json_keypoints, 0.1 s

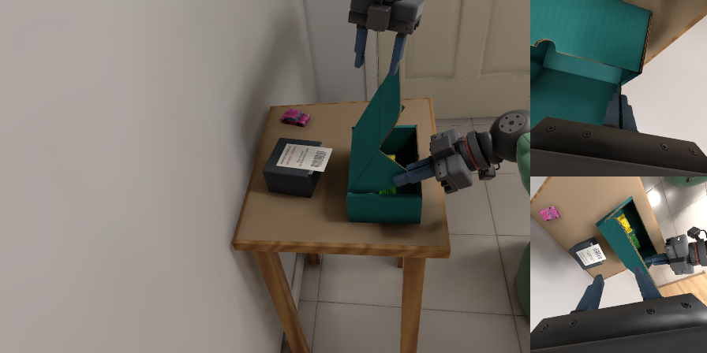R 720 -94 311, 20 5 -98, -77 62 -13, 54. L 717 26 127, 84 -28 -46, 31 95 -1, 2. Camera 934 581 755, 4 -72 -69, -97 14 -20
{"right": {"points": [695.3, -100.0, 427.8, 748.3, -116.5, 315.2, 691.4, -70.6, 305.8]}, "left": {"points": [616.1, 60.0, 182.3, 720.6, 36.8, 127.0, 713.7, 15.6, 127.3]}}

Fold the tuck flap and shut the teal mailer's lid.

{"right": {"points": [724.6, -96.3, 417.2, 770.3, -109.8, 301.1, 706.6, -73.2, 295.1]}, "left": {"points": [615.9, 59.9, 181.8, 720.4, 35.8, 127.0, 714.1, 16.5, 127.2]}}
